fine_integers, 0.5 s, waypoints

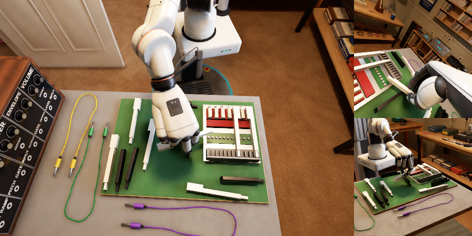R 649 -203 957, 3 1 -100, 99 16 3, 7, tips 21 52 176, 33 81 178, 8 80 178, -14 61 80, -31 59 72. Camera 894 -259 1545, -47 7 -88, 20 98 -3
64937,-20344,95714,20242,23812,341,666,2107,5219,17639,3315,8071,17809,841,7959,17802,-1402,6100,7955,-3126,5935,7243

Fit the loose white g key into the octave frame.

64146,-15643,95708,26207,16711,27,0,2285,6690,17176,3189,7368,17578,857,7219,17474,-1418,6137,7923,-3048,5887,7273
